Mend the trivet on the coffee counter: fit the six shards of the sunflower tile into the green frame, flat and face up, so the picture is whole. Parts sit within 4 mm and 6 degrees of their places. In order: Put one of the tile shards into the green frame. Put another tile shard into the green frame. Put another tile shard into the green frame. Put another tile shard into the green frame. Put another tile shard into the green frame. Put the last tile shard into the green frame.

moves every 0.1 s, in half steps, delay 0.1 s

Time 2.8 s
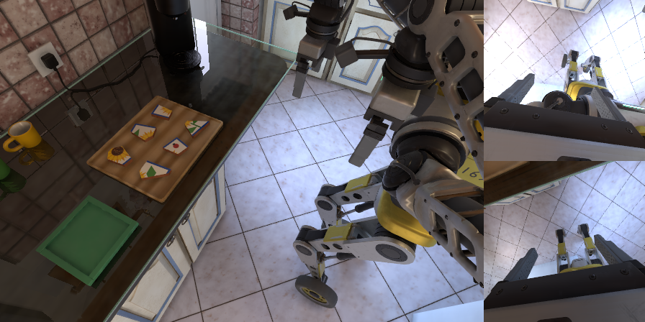C554 R548608392500600500552500585110e590566449 L560587328500600500552500585110e568552259

hold
B500500503
B500500512
B500500525
B500500537
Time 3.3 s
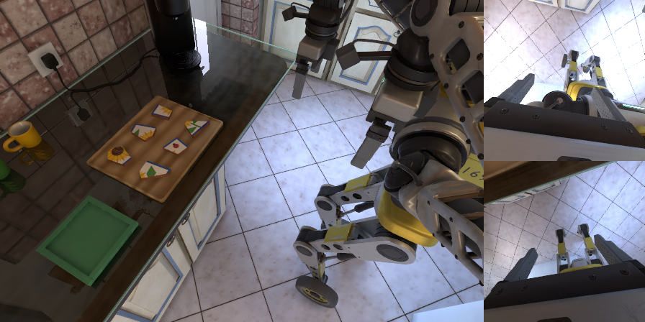C554 R547608390500600500550500587110e589566449 L561587326500600500550500587110e569552258

R500500498 L500500498 B500500548
B500500557
B500500565
R500500498 B500500571
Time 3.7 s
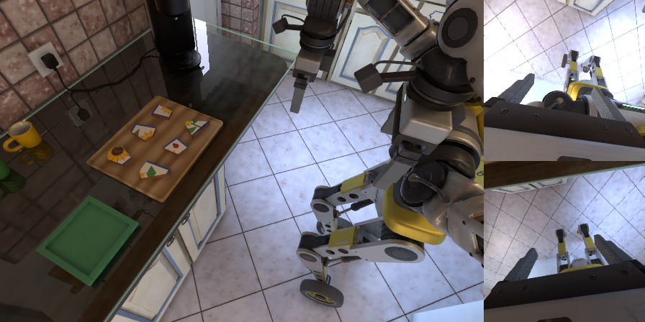C554 R543608378500600500536500593110e576566443 L566587317500600500536500593110e583552251

B500500575
B500500577
L502500500 B500500577
B500500574
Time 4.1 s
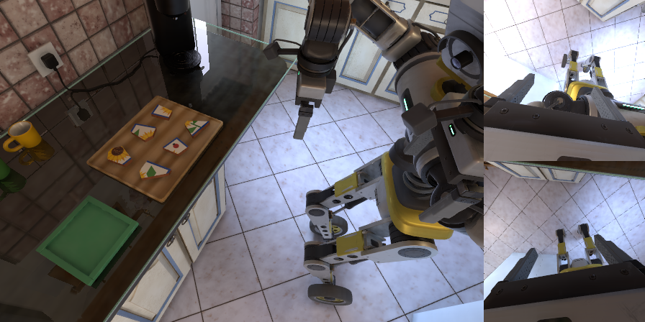C554 R540608358500600500514500599110e558566430 L576587304500600500514500599110e607552244

B500500569
B500500563
B500500555
B500500546
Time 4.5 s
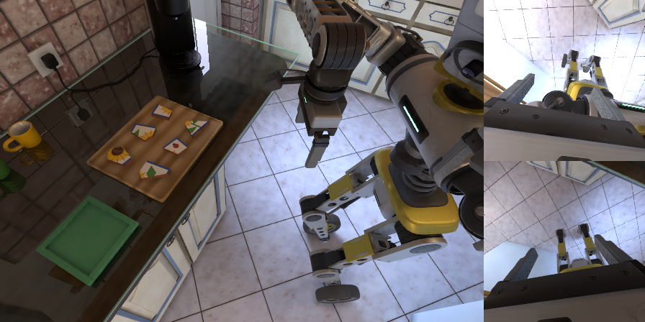C554 R541608341500600500494500600110e543566414 L587587295500600500493500600110e631552243

L498500500 B500500535
R498500502 B500500523
B500500510
B501500499
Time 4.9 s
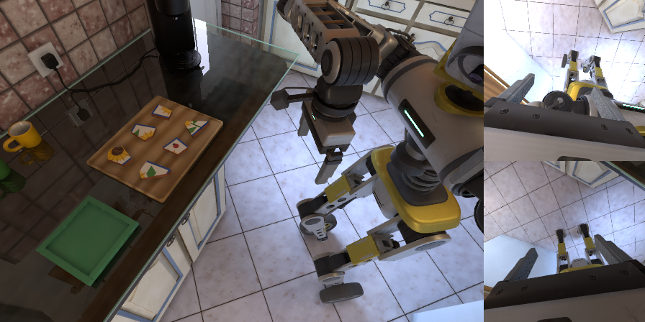C554 R542608333500600500484500599110e537566404 L593587292500600500484500599110e643552245

B503500489
B506500479
B508500471
R498500502 L498500502 B511500463
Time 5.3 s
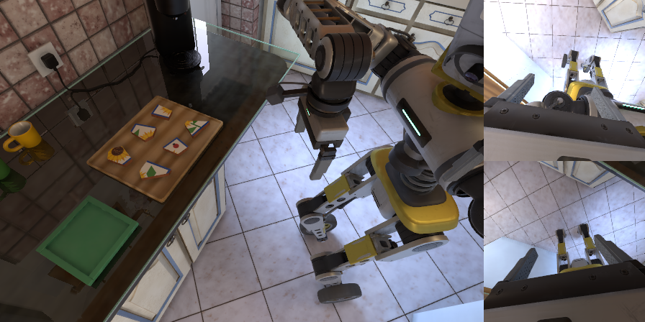C554 R540608336500600500489500599110e538566407 L589587293500600500488500599110e639552244

R500500502 L498500502 B513499455
B515499447
B517499440
B519499434
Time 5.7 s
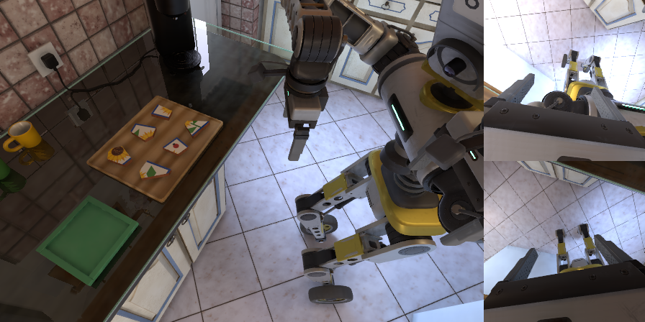C554 R532608349500600500503500600110e540566418 L574587299500600500503500600110e619552243

B520499429
R500500502 B521499425
B522498422
B523498420
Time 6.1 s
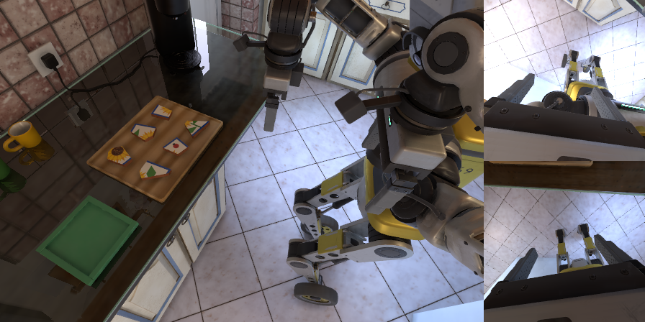C554 R524608369500600500525500597110e547566434 L554587311500600500525500597110e587552246

B523498419
B523498419
B523498419
B522499421
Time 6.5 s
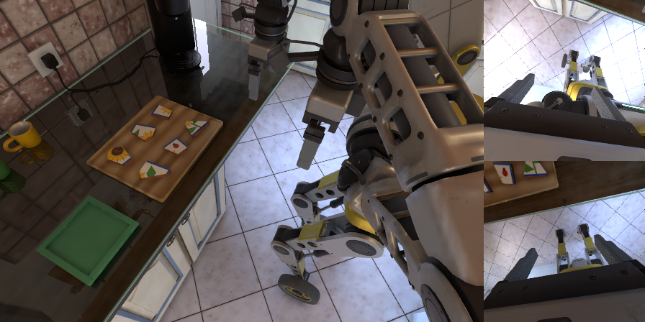C554 R521608392500600500548500588110e558566450 L536587329500600500547500588110e551552258

B521499424
B520499428
B519498433
B518499439
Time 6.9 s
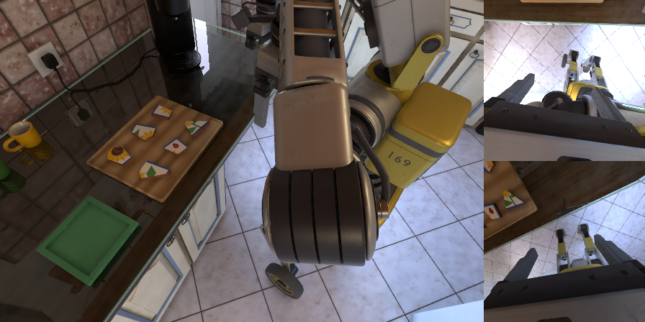C554 R523608414500600500566500575110e573566462 L523587349500600500566500575110e522552277

B516499445
B513500452
B511500460
B509500468
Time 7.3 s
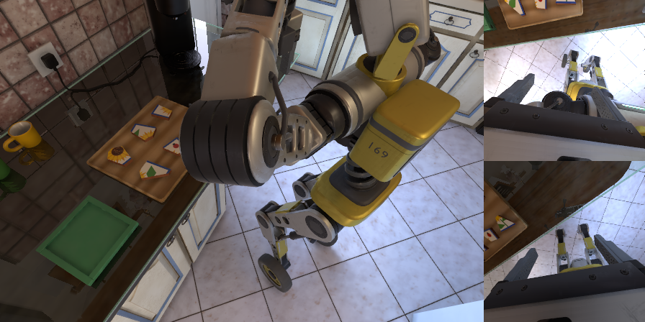C554 R527608430500600500577500563110e585566469 L517587365500600500577500564110e503552296

B507499477
B504500486
R498500498
L500500496
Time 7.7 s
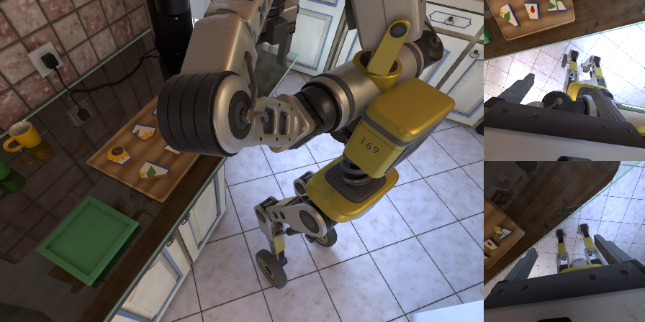C554 R530608435500600500581500559110e590566472 L516587372500600500581500559110e496552304

hold
hold
hold
hold
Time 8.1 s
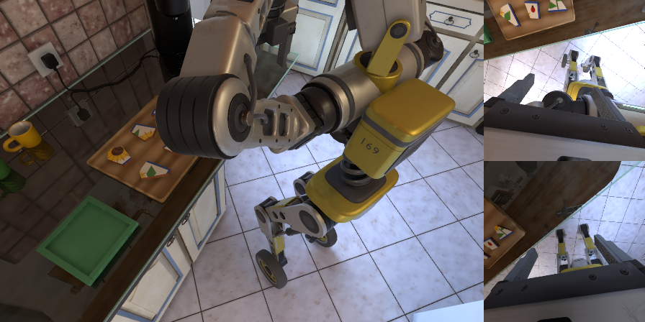C554 R529608435500600500581500559110e590566471 L515587371500600500581500559110e496552304

L498500500
L492500502
L480502504500498500500
L448504508500492500500
L414506515500488500500
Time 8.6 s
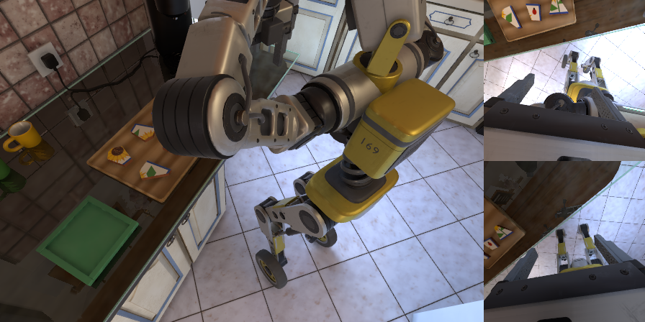C554 R529608435500600500581500559110e590566471 L512588372500600500580500560110e495552304

L386508521500484500500
L370510525500482500500
L364512527500482502500
L364512525500482502500
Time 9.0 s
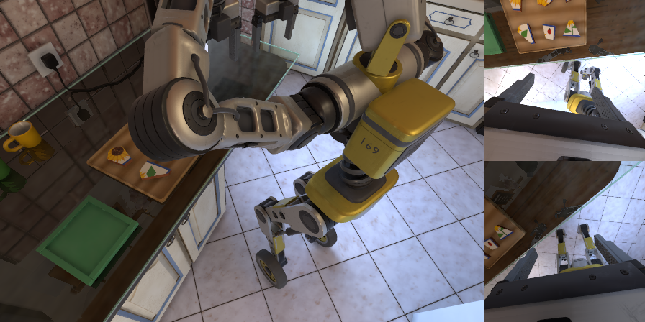C554 R529608435500600500581500559110e590566471 L487589376501600500572499569110e487558308

L378510523500484502500
L398508519500486502500
L434504513500490502500
L466502506
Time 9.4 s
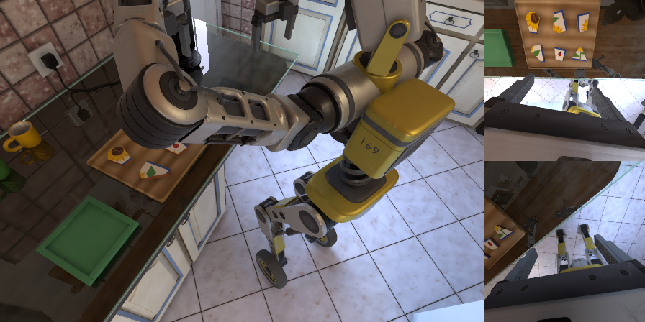C554 R529608435500600500581500559110e590566471 L463591381501600500564499577110e481558314

L486500502
hold
hold
hold
L500506500500494502500
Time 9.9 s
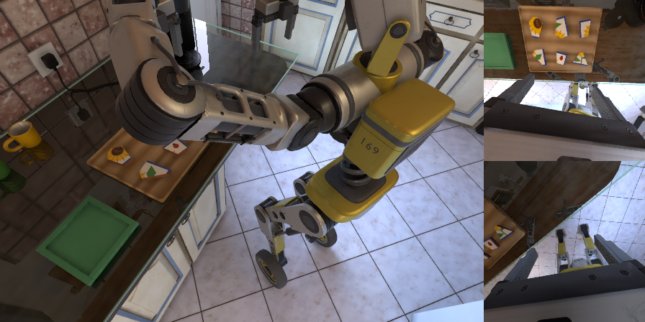C554 R529608435500600500581500559110e590566471 L460592381500600500563500577110e480558315

L500518500500484500491e504500494
L498546498500464500500
L498574496500442500485
L498598492500422500500
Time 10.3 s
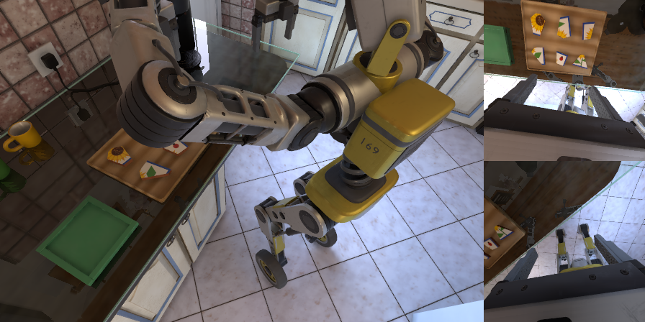C554 R529608435500600500581500559110e590566471 L460596381500600500552500586101e481559314

L498612492500408500489
L496618492500404500500
L496620492500404500490e494520490
L498620492500406500500
